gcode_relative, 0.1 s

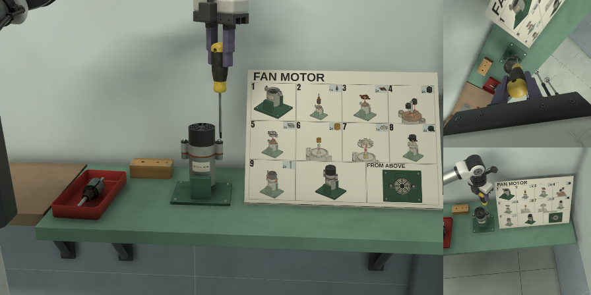R 696 -365 306, 0 0 -100, -67 -75 0, 32. Camera -285 -422 472, 94 5 -34, 6 -100 0

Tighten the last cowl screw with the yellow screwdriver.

G91 G1 X0.1 Y-1.1 Z0.2 A0.4 B0.0 C13.3 S23.1
